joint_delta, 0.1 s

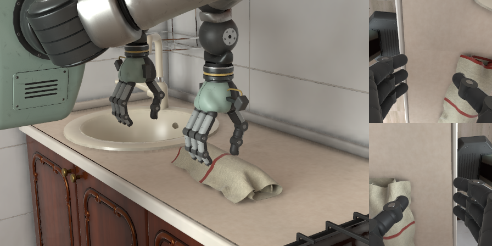R joints 115 38 -115 132 -71 10 0, 393 -164 135, -2 0 -100, -100 0 2, 63, tips 0 -41 145, 23 40 147, 0 40 147, -23 40 147. L joints 116 41 -114 132 -71 10 0, 394 172 139, -1 -1 -100, 100 1 -1, 63, tips 0 41 145, 23 -40 147, 0 -40 147, -23 -40 146. Torso joints 755. Base. Camera -284 -1121 519, 51 82 -27, 84 -54 -2

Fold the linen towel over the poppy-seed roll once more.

R509510502501492511490507t500496500i500503500m500503500r500503500 L510510501502490511492507t500504500i500497500m500497500r500497500 B500500500
